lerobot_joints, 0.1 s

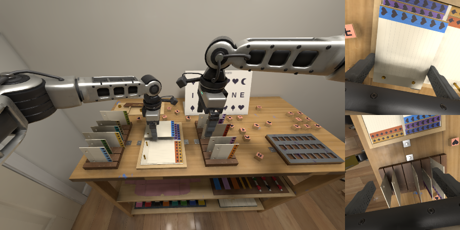R joints 108 36 -99 107 -76 88 -21, 413 -122 158, 0 0 -100, 100 -1 0, 110. L joints 91 18 -101 80 93 -80 -30, 492 60 42, -1 0 -100, -100 1 1, 99. Torso joints 408. Base. Head -2 40. Camera 125 -3 430, 76 -3 -65, -3 -100 0
{"right_j1.pos": 107.6, "right_j2.pos": 36.4, "right_j3.pos": -98.9, "right_j4.pos": 106.6, "right_j5.pos": -76.0, "right_j6.pos": 87.6, "right_j7.pos": -20.7, "right_grip.pos": 100, "left_j1.pos": 90.9, "left_j2.pos": 18.5, "left_j3.pos": -101.1, "left_j4.pos": 79.7, "left_j5.pos": 93.1, "left_j6.pos": -79.6, "left_j7.pos": -29.8, "left_grip.pos": 90, "t1.pos": 407.6, "forward.pos": 0.0, "left.pos": 0.0, "turn_left.pos": 0.0, "pan.pos": -2.0, "tilt.pos": 40.4}

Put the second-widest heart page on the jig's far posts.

{"right_j1.pos": 107.6, "right_j2.pos": 36.4, "right_j3.pos": -98.9, "right_j4.pos": 106.6, "right_j5.pos": -76.0, "right_j6.pos": 87.6, "right_j7.pos": -20.8, "right_grip.pos": 100, "left_j1.pos": 89.5, "left_j2.pos": 18.3, "left_j3.pos": -101.6, "left_j4.pos": 79.3, "left_j5.pos": 92.0, "left_j6.pos": -78.5, "left_j7.pos": -29.9, "left_grip.pos": 85, "t1.pos": 407.6, "forward.pos": 0.0, "left.pos": 0.0, "turn_left.pos": 0.0, "pan.pos": -2.0, "tilt.pos": 40.4}
